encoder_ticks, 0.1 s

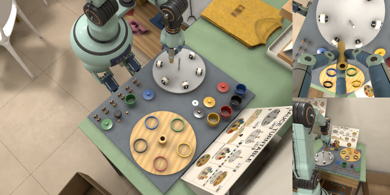R joints -9 -6 115 -3 60 4, 347 47 214, 0 -1 -100, 100 10 0, 11, tips 0 -12 146, 12 7 146, -12 6 146. Torso joints 172. Base. Camera 797 -463 1171, -36 27 -89, 71 70 -7
1951,1983,3359,2017,2729,2095,11,0,-12,146,12,7,146,-12,6,146,172,0,0,2048

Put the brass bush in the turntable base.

1889,2003,3350,2014,2720,2157,0,0,2,138,-7,-5,133,7,-2,134,172,0,0,2048
